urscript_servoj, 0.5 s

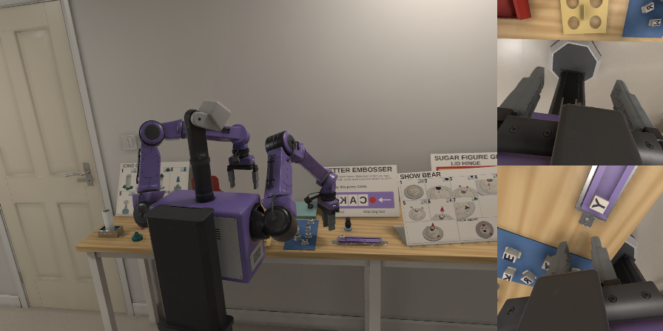R joints 140 -11 -18 98 42 -56 34, 519 -306 77, 0 0 -100, -72 -69 0, 31. L joints 161 9 51 100 6 -90 81, 384 7 296, 0 0 -100, 0 -100 0, 94. Torso joints 696. Base. Camera -1015 -634 837, 88 38 -29, 37 -92 -9
servoj([2.4371, -0.1931, -0.3156, 1.7182, 0.7313, -0.9714, 0.6019]) # right
rq_move(172) # right
servoj([2.8137, 0.1559, 0.8909, 1.7398, 0.1060, -1.5785, 1.4073]) # left
rq_move(0) # left
set_torso([0.696])
set_base([0.000, 0.000, 0.0000])

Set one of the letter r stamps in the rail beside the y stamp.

servoj([2.5095, -0.1640, -0.0005, 1.7595, 0.4251, -0.8823, -0.0693]) # right
servoj([2.8134, 0.1556, 0.8909, 1.7399, 0.1051, -1.5774, 1.4070]) # left
set_base([0.000, 0.000, -0.0005])
